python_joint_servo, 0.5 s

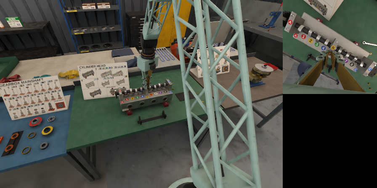R joints 4 37 108 0 36 152, 761 -56 1015, 0 0 -100, 39 -92 0, 12. Torso joints 186. Base. Head -16 43. Camera 60 187 1621, 70 -20 -68, -27 -96 0
arm.servo_j([0.077, 0.638, 1.883, 0.005, 0.622, 2.656])
arm.gripper.move(0.012)
torso.move(0.186)
base.move(0.000, 0.000, 0.000)
head.move(-0.279, 0.753)

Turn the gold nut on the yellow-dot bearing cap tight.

arm.gripper.move(0.027)
